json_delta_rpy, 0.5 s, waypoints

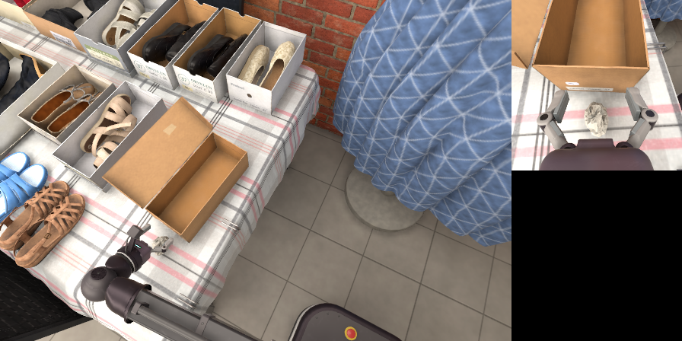R 151 724 83, 83 -3 -55, -3 -100 0, 67. Camera 100 374 883, 38 23 -90, 46 -89 -3

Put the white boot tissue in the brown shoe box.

{"arm": {"position": {"x": -18.6, "y": 5.6, "z": -52.9}, "rotation": {"roll": 0.8, "pitch": 21.5, "yaw": 0.2}}}
